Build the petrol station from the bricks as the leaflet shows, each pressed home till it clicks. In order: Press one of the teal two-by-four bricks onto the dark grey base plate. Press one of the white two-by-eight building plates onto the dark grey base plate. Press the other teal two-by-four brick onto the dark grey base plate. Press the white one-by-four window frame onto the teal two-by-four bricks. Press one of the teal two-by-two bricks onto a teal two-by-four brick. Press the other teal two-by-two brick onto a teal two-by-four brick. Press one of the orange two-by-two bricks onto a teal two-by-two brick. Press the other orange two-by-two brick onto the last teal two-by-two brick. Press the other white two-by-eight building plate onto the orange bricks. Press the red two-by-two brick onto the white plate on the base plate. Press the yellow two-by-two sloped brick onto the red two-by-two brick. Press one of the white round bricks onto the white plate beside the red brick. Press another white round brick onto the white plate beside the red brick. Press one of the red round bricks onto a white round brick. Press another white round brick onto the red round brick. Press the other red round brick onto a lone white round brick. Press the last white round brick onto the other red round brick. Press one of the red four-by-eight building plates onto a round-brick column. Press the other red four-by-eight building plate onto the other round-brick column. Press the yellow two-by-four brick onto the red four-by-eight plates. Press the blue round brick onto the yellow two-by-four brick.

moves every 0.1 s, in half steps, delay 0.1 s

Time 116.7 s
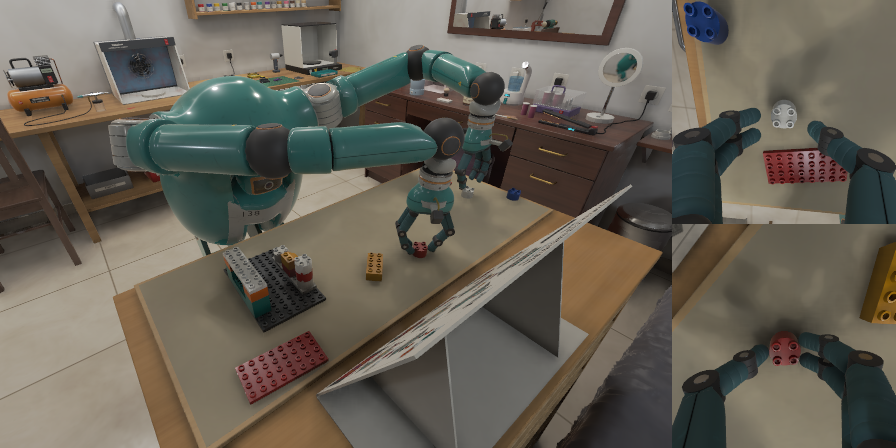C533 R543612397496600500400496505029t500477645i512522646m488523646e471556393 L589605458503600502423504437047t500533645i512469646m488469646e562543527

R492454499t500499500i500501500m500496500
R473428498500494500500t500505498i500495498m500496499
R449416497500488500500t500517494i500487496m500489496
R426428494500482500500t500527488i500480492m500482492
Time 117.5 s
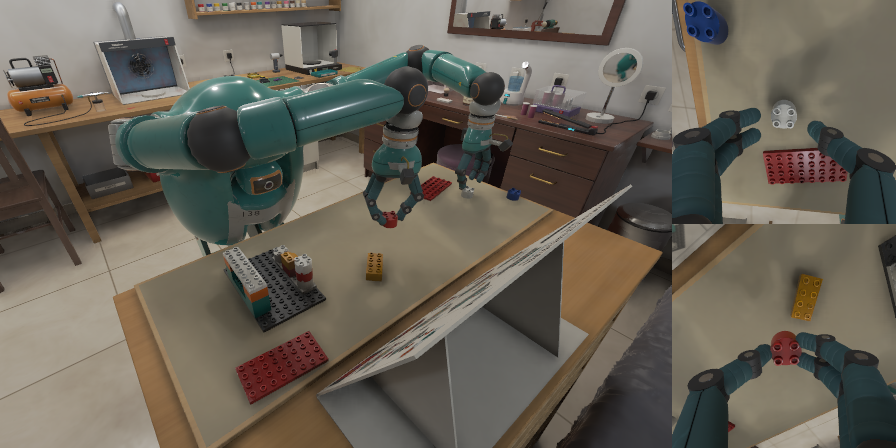C533 R522590396498600499401498486022t500480645i512520646m488519646e454543371 L589605458503600502423503437047t500533645i512469646m488469646e562543527

R374500494500468502500
R374502494502468502500
R376502493503470504500
R382514494501472504500
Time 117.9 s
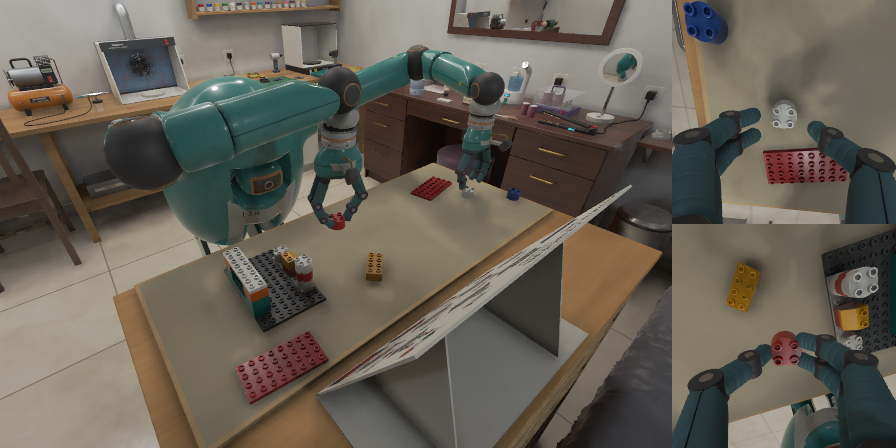C533 R495590394498600498407498464022t500480645i512520646m488519646e433542356 L589605458503600502423503437047t500533645i512469646m488469646e562543527

R394532495500474502500
R417546498502478502500
R445548498502486502500
R473534498500492502500 L502500500
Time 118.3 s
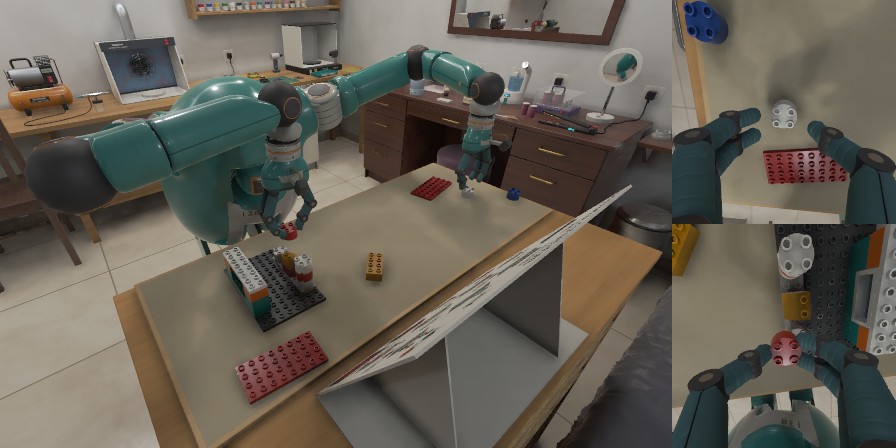C533 R473596393498600498415497447022t500480645i512520646m488519646e415545348 L589605458503600502423503437047t500533645i512469646m488469646e562543527

R490516501
hold
hold
L500502500m500501500
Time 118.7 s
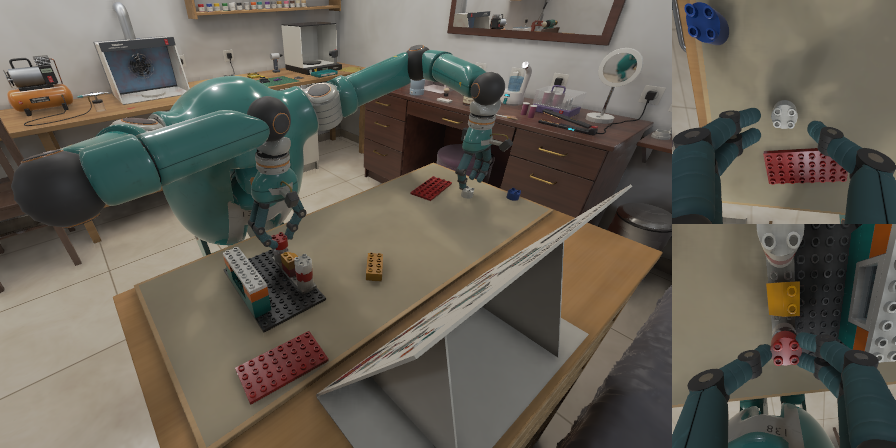C533 R469600393497600498417497444022t500480645i512520646m488519646e413548347 L589605458503600502423503437047t500533645i512469646m488469646e562543527

R502504500500498502500 L500514500t500496500i500504500m500505500
R502510500501496504500 L500526500
R500514500 L500530500t500496500m500505500
R500514500e500500500 L500528500t500496500i500504500m500505500
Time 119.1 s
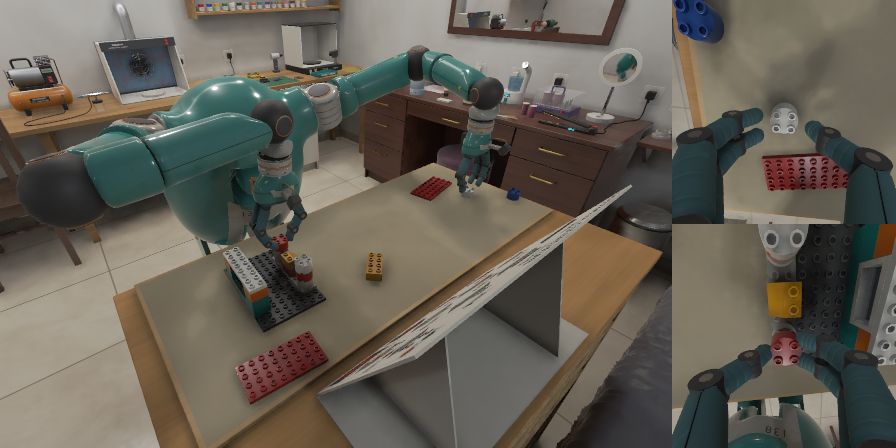C533 R469602393495600498418495443022t500480645i512520646m488519646e413549347 L589608458503600502423504437040t500529645i512472646m488473646e562544527

R500514500 L500518500t500496500i500504500m500505500
R500516500 Lt500496500m500505500
R498522498 L500500500t500496500i500504500m500505500
R498524498 L500496500t500496500m500505500
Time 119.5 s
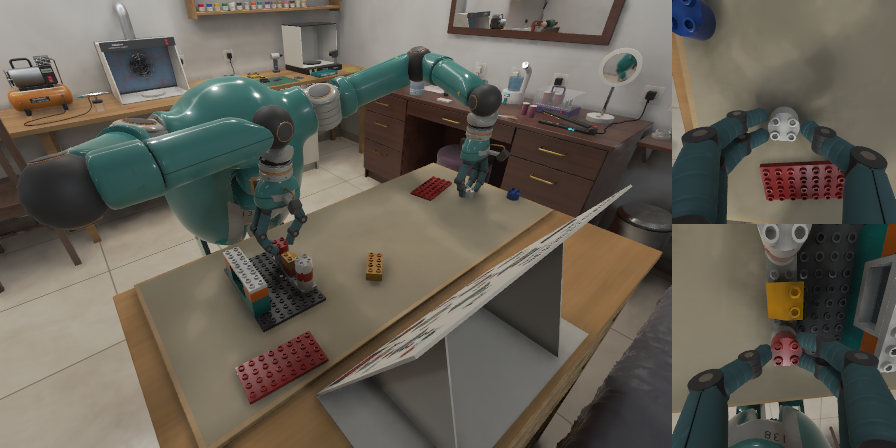C533 R469604393496600498418495443022t500481645i512520646m488519646e413549347 L589611458503600502423504437031t500525645i512476646m488478646e562544526

R498522498 L500478500t500496500i500504500m500505500
L500462498t500501500m500499500
L502472498i500504501m500499500
L502490498t500495499i500502500m500505499
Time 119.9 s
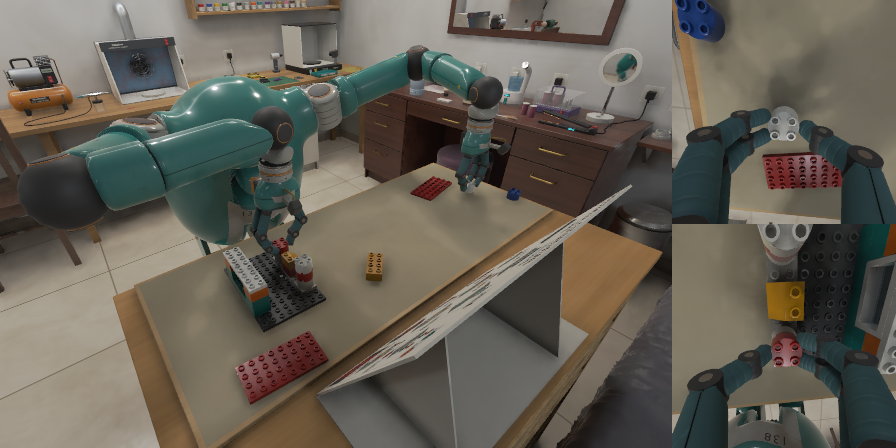C533 R469604393496600498418496443021t500481644i512520646m488519645e413549347 L589606458503600502423504437027t500524645i512479646m488480647e562544527

Lt500483495i500509497m500513496
Lt500482494i500510496m500514496
Lt500482493i500513495m500514495
Lt500481492i500514495m500515494
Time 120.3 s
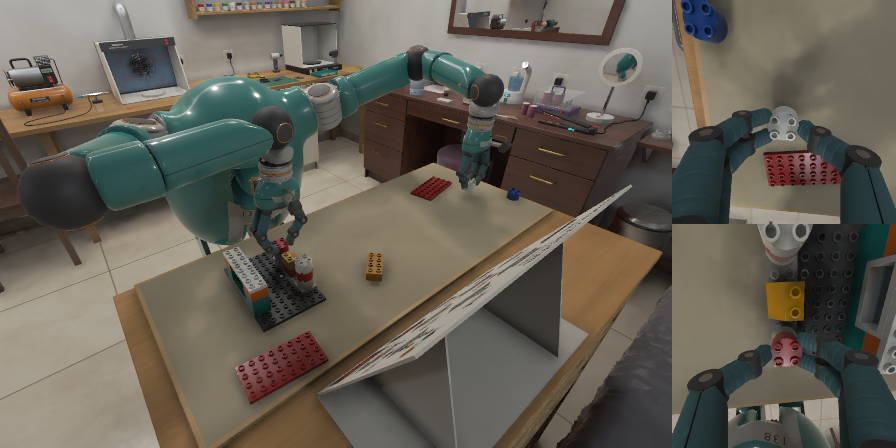C533 R469604393496600498418495443021t500481644i512520646m488519645e413549347 L589606458503600502423503437023t500521645i512480646m488482647e562544527

L501500496t500480492i500515495m500516494
hold
hold
hold
R500514498t500514495i500488497m500489497 L489478492
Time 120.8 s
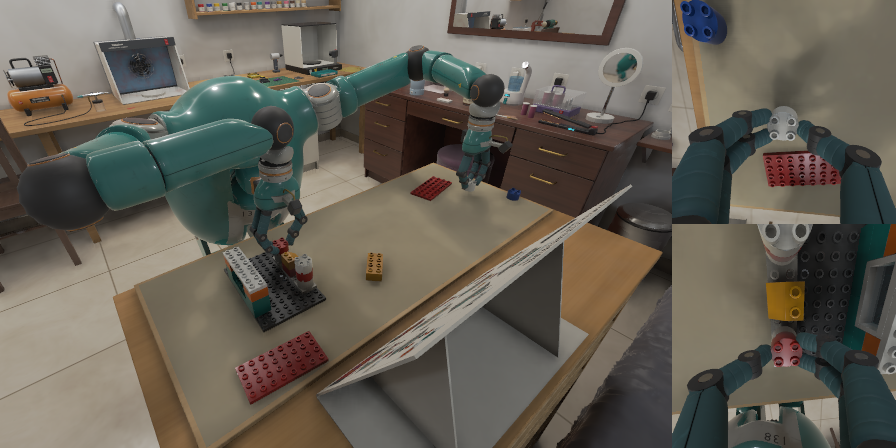C533 R469604393496600498418495443021t500481644i512520646m488519645e413549347 L589606458503600502423503437022t500521645i512480646m488482646e562544527

R500506498t500500499i500499500m500499500 L473452484
R500504498t500499500i500501500m500501500 L447436469500502500500
R500496498t500498500i500502500m500502500 L423438456
R500476498500502500500t500497500i500503500m500503500 L404460447500502502500
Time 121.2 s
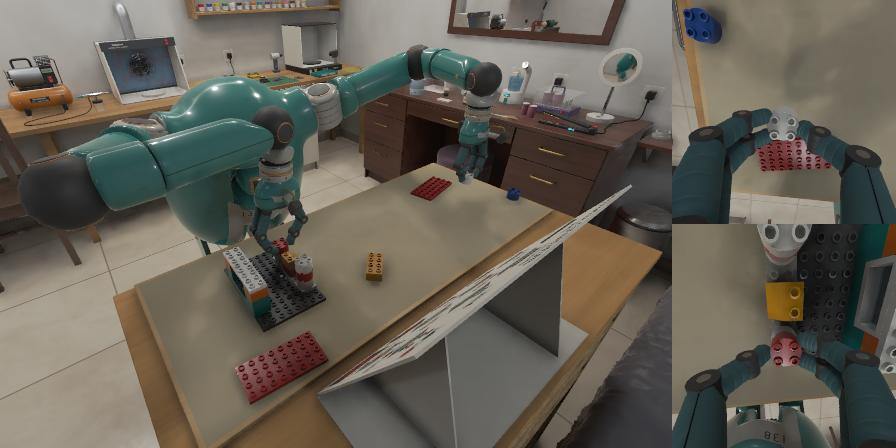C533 R469604393495600498418495443025t500479644i512521647m488521646e414549347 L583597454503600502422503437022t500521645i512480646m488482646e562543525

R499452494500508500500t500494500i500507500m500506500 L393486442502502502500t500478490i500517493m500518493e517494449
R499432478500528498500t500494500i500506500 L389500441502502502500t500475489i500519492m500520492e517492437
R498426458498548498500t500495501 L388500439500504502500
R494450432498560500500m500502501 L388502439t500474488i500520492m500521491
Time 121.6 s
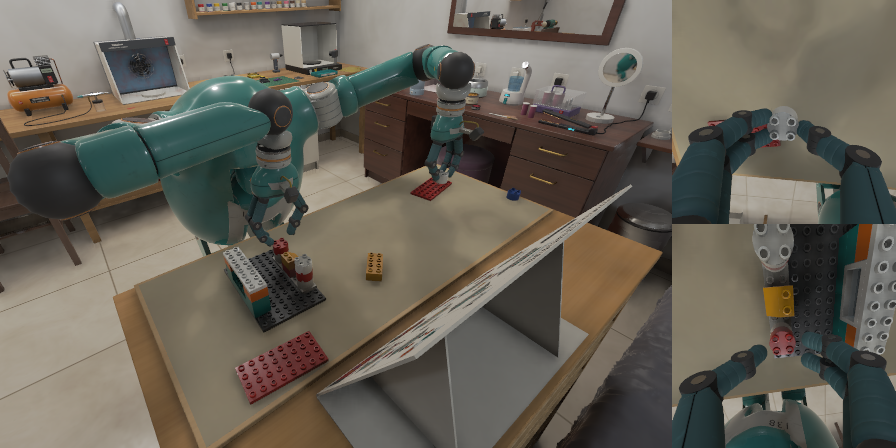C533 R469595391496600498413496451036t500473645i512527647m488526646e411544348 L561592442503600502421504438022t500520645i512481646m488482646e566542515

R495474408498566498500 L388500439
R494494388500568498500 L391500441500502500500t500473487i500521492m500522491
R493500378498568498500e451502497 L389500441e496492389
R492502374498568498500e462500499 L389500441500502502500e486486387
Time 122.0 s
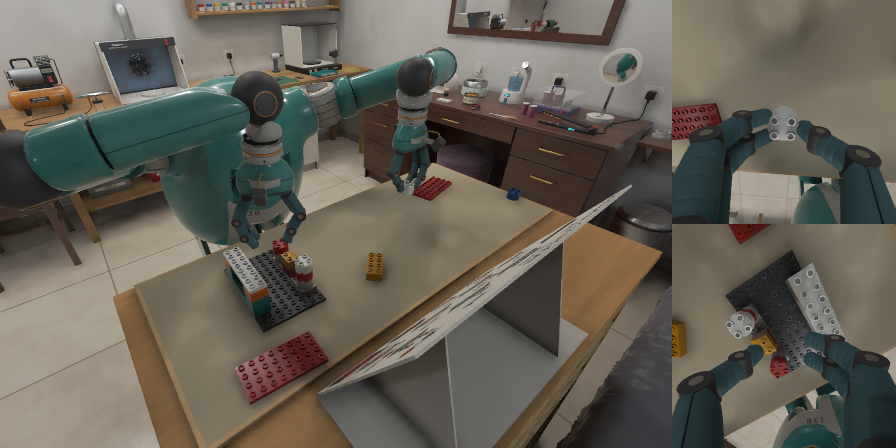C533 R469588372496600500400496496040t500471645i512528647m488528647e401542347 L537592429504600502420504440022t500520645i512481646m488483646e568541494

R492500374498568498500 L391502441
R493502376498566498500 L393502440500502502500
R493502380495568497500 L393500440
R493508396497568496500 L391500441498502502500e440484389
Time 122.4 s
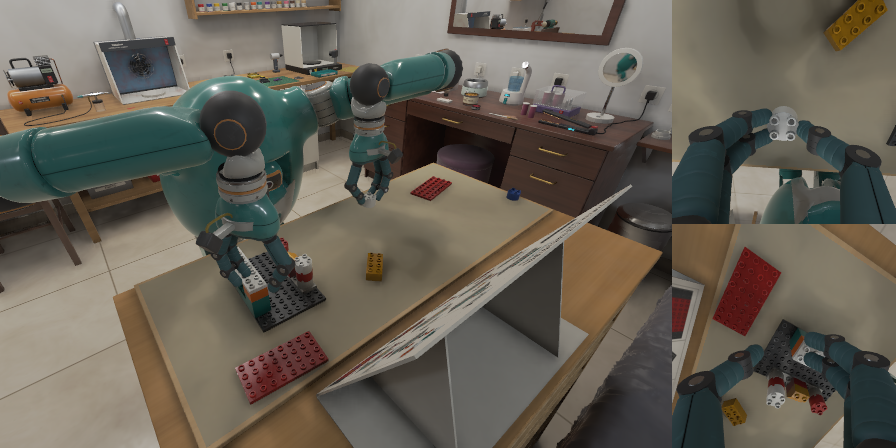C533 R467588345497600501411497545040t500471645i512528647m488528647e395543347 L513592416503600503419504441021t500520645i512481646m488483646e563539469

R496516418497564496500 L391500441
R498528446498552498500 L391500441498504500500
R499534468498538498500 L393502440
R500524484498522498500 L399502446
